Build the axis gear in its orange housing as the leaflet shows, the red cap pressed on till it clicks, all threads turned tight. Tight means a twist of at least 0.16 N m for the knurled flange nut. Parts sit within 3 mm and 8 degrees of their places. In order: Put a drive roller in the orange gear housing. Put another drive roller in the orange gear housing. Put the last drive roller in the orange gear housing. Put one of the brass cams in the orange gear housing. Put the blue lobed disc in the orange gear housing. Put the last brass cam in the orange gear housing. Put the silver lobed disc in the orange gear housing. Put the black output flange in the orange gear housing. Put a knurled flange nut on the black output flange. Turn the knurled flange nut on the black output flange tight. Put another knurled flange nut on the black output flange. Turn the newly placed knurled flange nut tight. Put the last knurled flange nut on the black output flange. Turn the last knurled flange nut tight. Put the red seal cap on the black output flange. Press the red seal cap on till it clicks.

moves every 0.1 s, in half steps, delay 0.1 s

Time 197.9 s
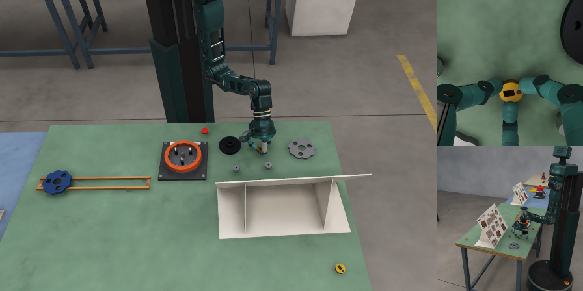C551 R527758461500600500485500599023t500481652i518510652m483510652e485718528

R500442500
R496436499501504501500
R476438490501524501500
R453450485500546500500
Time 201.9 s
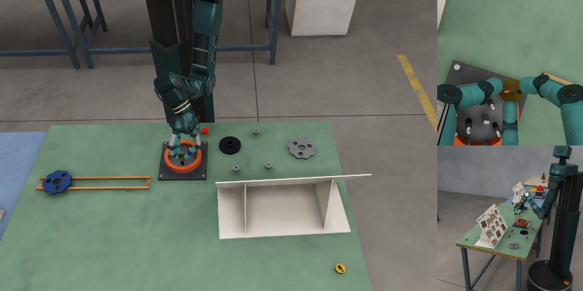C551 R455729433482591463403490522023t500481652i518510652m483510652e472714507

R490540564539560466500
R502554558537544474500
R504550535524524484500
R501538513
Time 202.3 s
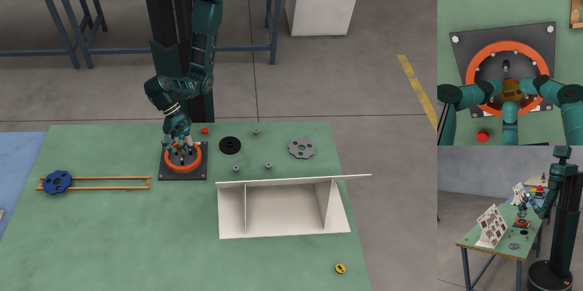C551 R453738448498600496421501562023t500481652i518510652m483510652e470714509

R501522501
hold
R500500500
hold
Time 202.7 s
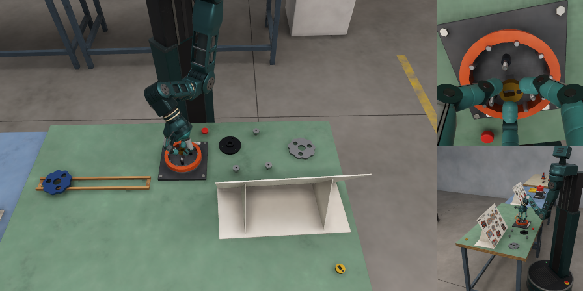C551 R454743449500600500423500564023t500481652i518510652m483510652e471715511

hold
R500504500500502500500
R499510501
R499514501
R500516500
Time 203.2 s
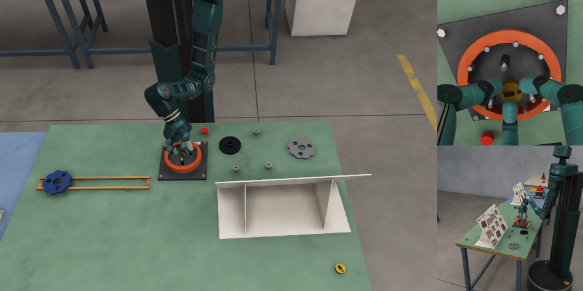C551 R454745449500600500424500565023t500481652i518510652m483510652e471715511

R500518500
R500522500
R500522500
R500520500
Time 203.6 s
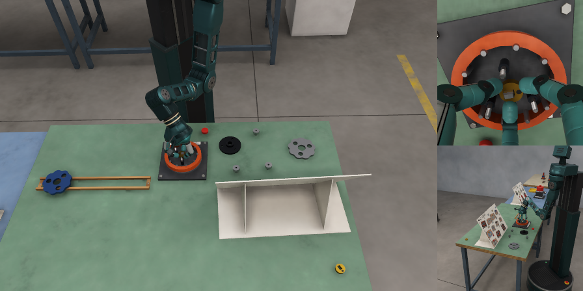C551 R454749449500600500424500565023t500481652i518510652m483510652e472715513

R500512500
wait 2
Rt500505498i493496497m507496497
Rt500502499i498498499m502499499
Rt500499500i501500500m499500500
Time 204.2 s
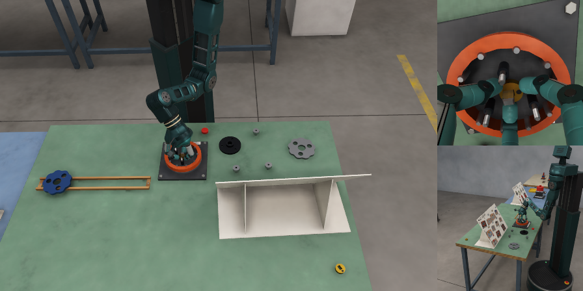C551 R453751449500600500424500565023t500481652i518510652m483510652e473715514

Rt500499500i501501500m499501500
Rt500498500i502501500m499501500
Rt500498500i502501500m498501500
Rt500497500i503502500m497501500
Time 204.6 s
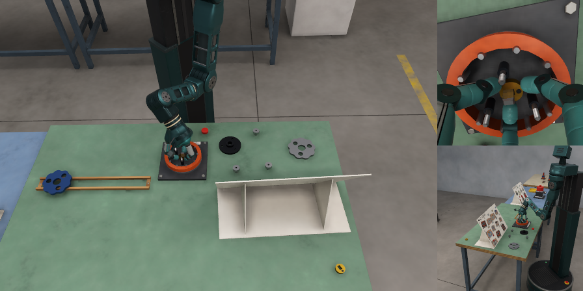C551 R454751449500600500424500565027t500479652i520512652m481511652e473715514

Rt500497500i501501500
Rt500497500m498501500
hold
Rt500498500i501500500
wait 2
R500478500t500494500i505503500m495503500
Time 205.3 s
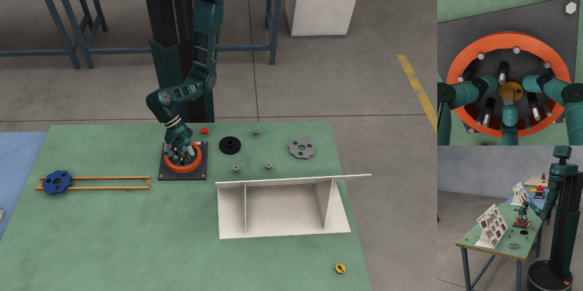C551 R454751449500600500424500565034t500474652i522513652m478513652e473715514

R500454500t500489500i510506500m490506500
R499436496499500501500t500484500i514508500m485508500
R494430492497500503500t500483500i516509500m484509500
R491442486493500504500t500482500i516509500m483510500
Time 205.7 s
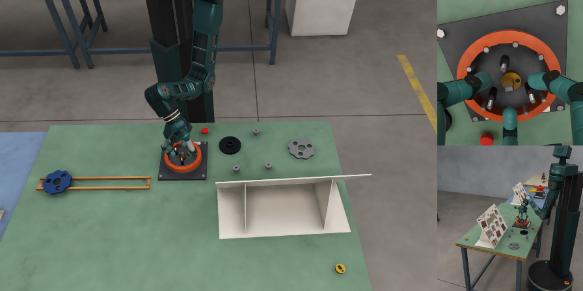C551 R453743449500600499424500565053t500464652i530517652m470517652e471715511

R490458482492500506500t500482500i517510500m483510500
R493478487494500503500t500482500i517510500m483510500
Rt500487500m487507500
Rt500492500
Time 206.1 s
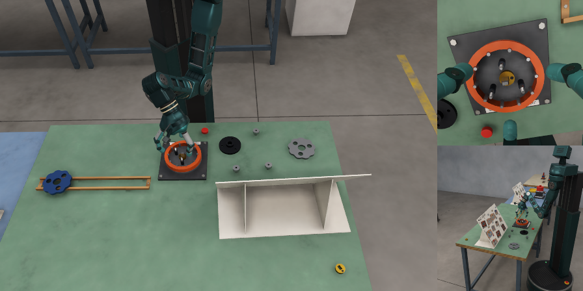C551 R452733446497600494424501565098t500442652i550529653m450529653e469713507

Ri503502500
hold
hold
B500500500
B498500495
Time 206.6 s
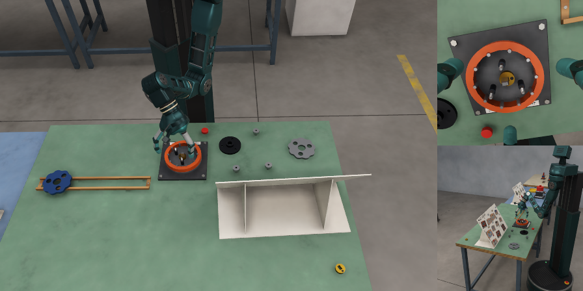C551 R451733446497600494424501565115t500434652i557533653m443533653e469713507

B495500485
B491500476
R496500501 B487500468
B483500460
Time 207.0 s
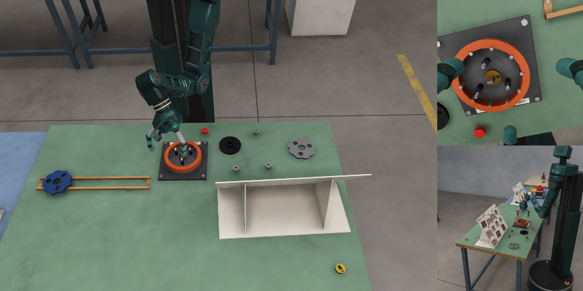C551 R444733449496600495428501570115t500434652i557533653m443533653e465713508

R497498503 B480501452
B477501445
R499498501499502501500 B475501441
B474501437
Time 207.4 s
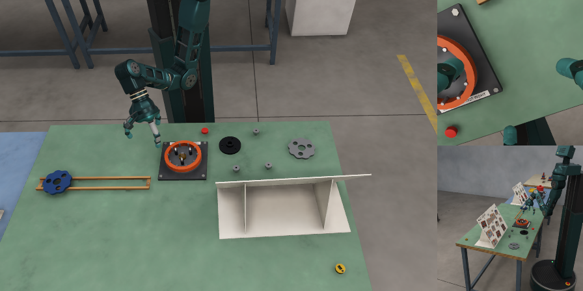C551 R421733463495600495442501581115t500434652i557533653m443533653e454713516

R500500503500500500500 B473501432
B472501428
R500500500 B471501426
B471501426
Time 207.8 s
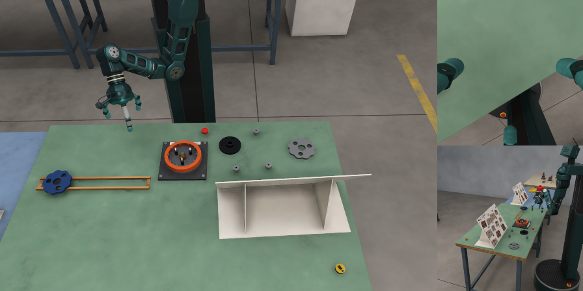C551 R396733486494600496462501592115t500434652i557533653m443533653e441713530

B472501427
B473501429
B475501433
B478501439
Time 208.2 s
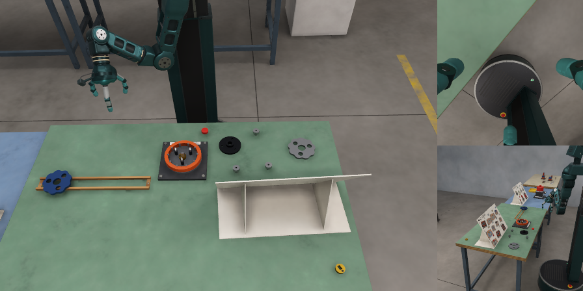C551 R377733514494600498483501599115t500434652i557533653m443533653e431713547

B480501445
B483501453
R501500499 B486500462
B490500471
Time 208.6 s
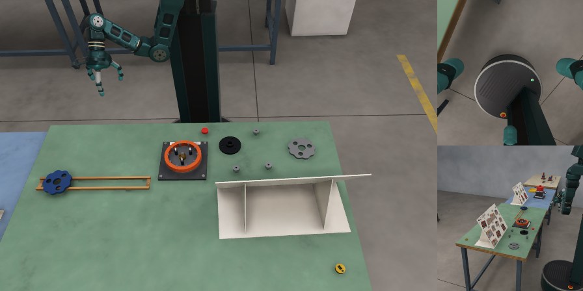C551 R368733535493600498499501600115t500434652i557533653m443533653e426713561

R501500496 B494500479
B498500488
B505500488
B517500477
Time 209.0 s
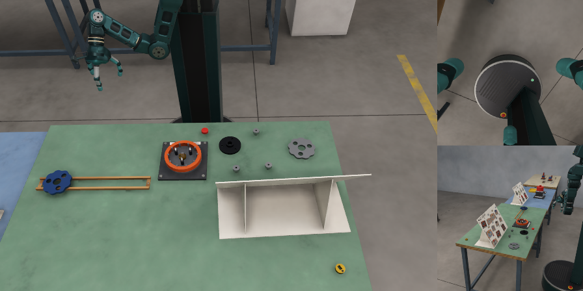C551 R366733541493600499504501600115t500434652i557533653m443533653e425713565

B530499459
B541498442
R497502494 B549497432
B553496428
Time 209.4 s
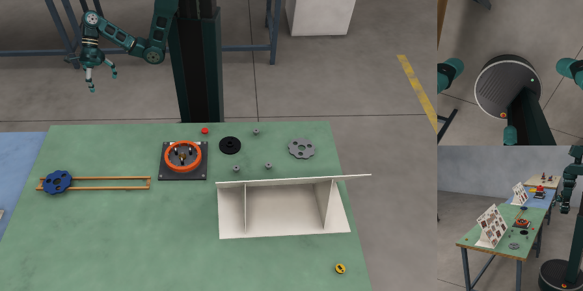C551 R359733538493600500516501599115t500434652i557533653m443533653e421713557

B554496427
B552496431
B546496439
B537497451
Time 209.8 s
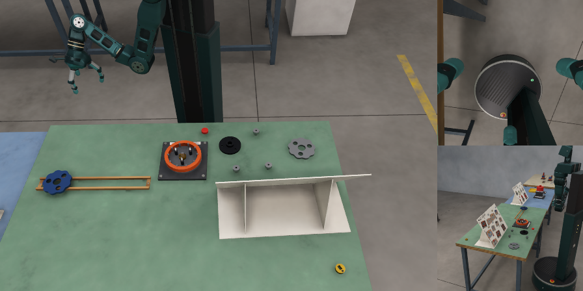C551 R345733536493600501536501593115t500434652i557533653m443533653e410713542

B526498468
R503500503 B513498485
hold
R506498503
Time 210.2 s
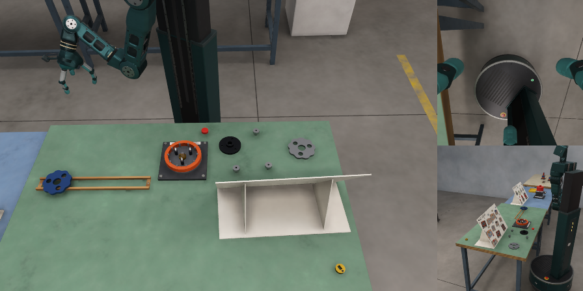C551 R339733536494600502544501590115t500434652i557533653m443533653e403713536

hold
hold
hold
hold
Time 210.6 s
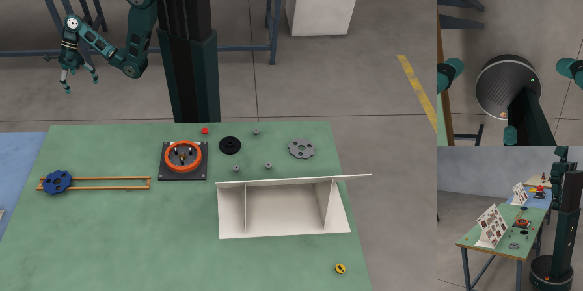C551 R340733536493600502543501590115t500434652i557533653m443533653e404713536

hold
R511500474497500494500 B500500500
R515504442497500489500
R510506411499500490500
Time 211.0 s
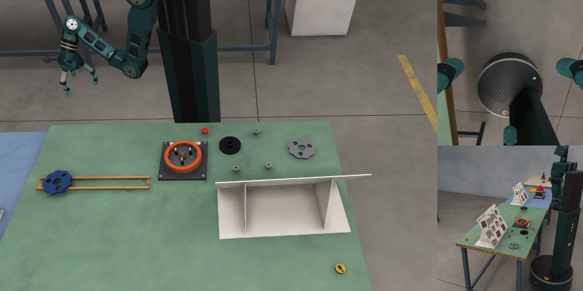C551 R342733533496600501543501590115t500434652i557533653m443533653e404713535

R500506390497500494500
R494504381
R491504378
R494504378
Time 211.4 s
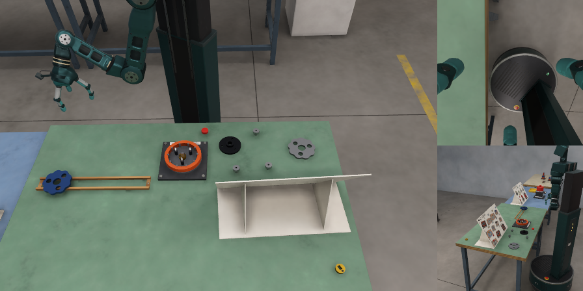C551 R342735509500600500543500590115t500434652i557533653m443533653e404714528

R498504377
R504506377
R509506377
R512506377
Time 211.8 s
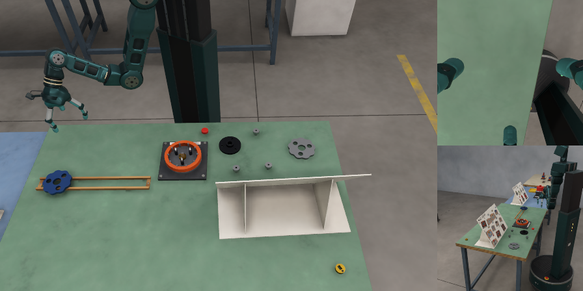C551 R342736482500600500543499590115t500434652i557533653m443533653e402713519

R514506378
R514506378
R511508378
R501508377
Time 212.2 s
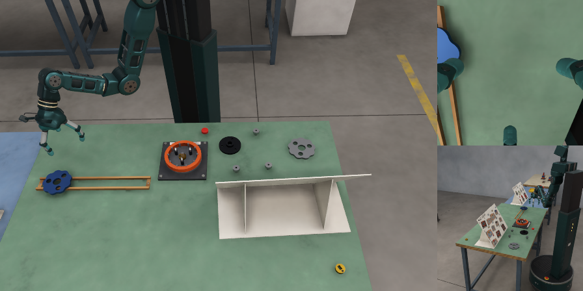C551 R345737456500600500543500590115t500434652i557533653m443533653e400710508

R490508380
R480510395
R473514417
R477520446
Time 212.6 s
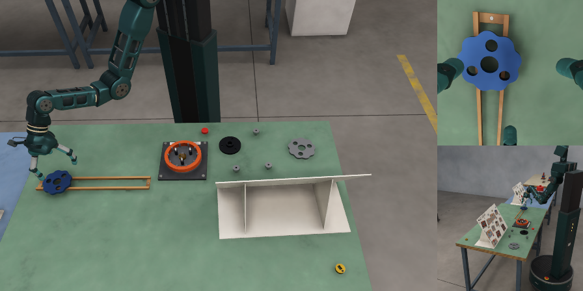C551 R343740431500600501543499590115t500434652i557533653m443533653e395703494

R487522476499502501500
R496516493
hold
hold
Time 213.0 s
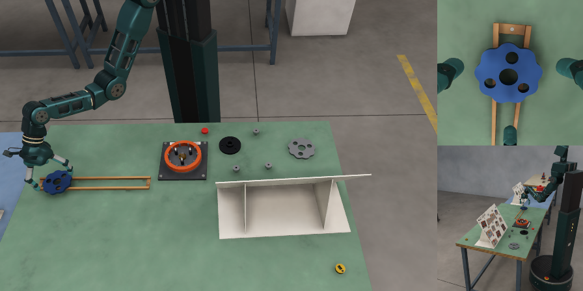C551 R341743426500600500544500590115t500434652i557533653m443533653e393699489

R497500500
hold
hold
R501514499500498500500
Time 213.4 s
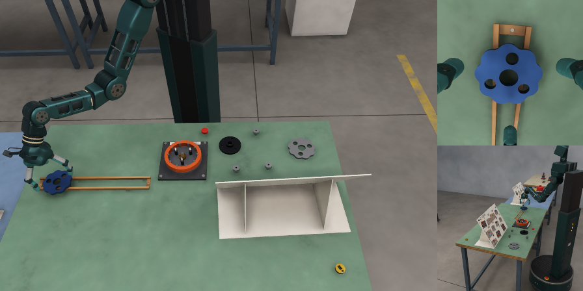C551 R340744426500600500544500590115t500434652i557533653m443533653e393699489

R504530499
R506538497
R503536497
R501532499
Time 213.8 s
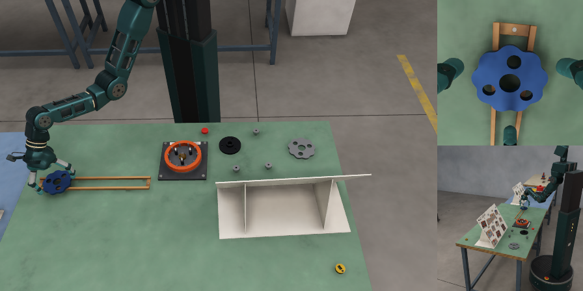C551 R341750425500600500543500590115t500434652i557533653m443533653e393699489

R500524500
R501514501
hold
hold
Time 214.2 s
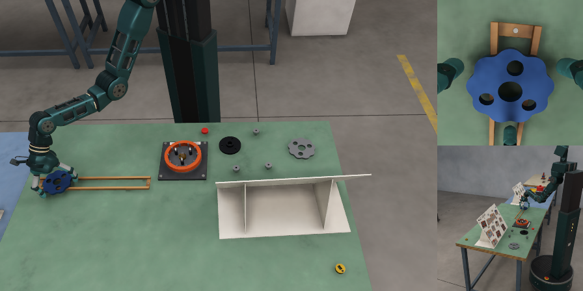C551 R341754425500600500543500590115t500434652i557533653m443533653e394700489

hold
Rt500506500i498499500m502499500
Rt500508500i496498500m503498500
Rt500507500
Rt500502500i496498500m504498500
Ri496498500m504498500
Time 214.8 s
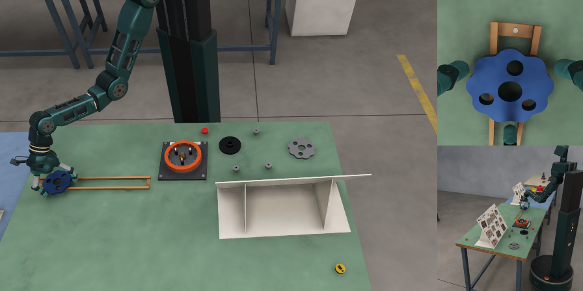C551 R341754425500600500543500590106t500441652i554531653m445532653e394700490

Ri496498500m504498500
Rt500501500i496498500m504498500
Rt500503500i496498500m504498500
Ri496498500m504498500
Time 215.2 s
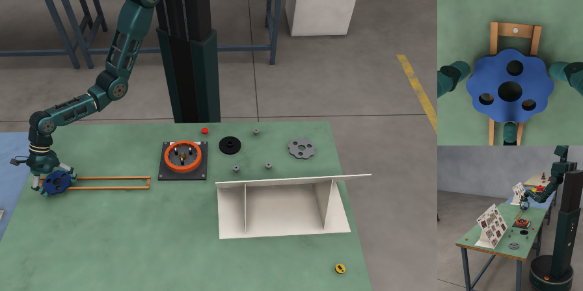C551 R341754425500600500543500590099t500441652i550529653m450529653e394700490

Rt500503500i496498500m504498500
Rt500503500i496498500m504498500
Ri496498500m504498500
Rt500504500i501500500m500500499
Rt500505500
Rt500504500i494497500m506497500
Rt500514498i480488496m520488497
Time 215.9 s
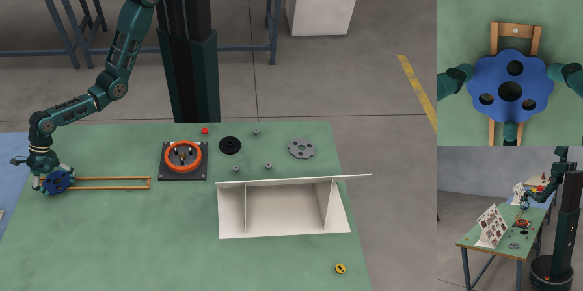C551 R341754425500600500543500590091t500447653i547527653m453527652e394700490

Rt500524495i467481491m532481492
Rt500528494i464479489m535480489
Rt500523495m531482490
Rt500522494i467481489m533481489
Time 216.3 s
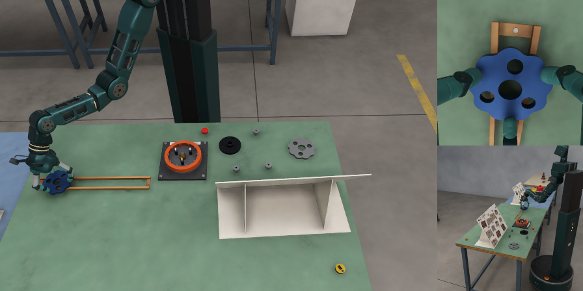C551 R341753425500600500543500590076t500456651i541524652m459524652e394700489

Rt500523494i466481488m534481488
Rt500524494i466480488m534480488
R500508500
R500504500
R500484500
R501460501500498500500
R513434499499492501500
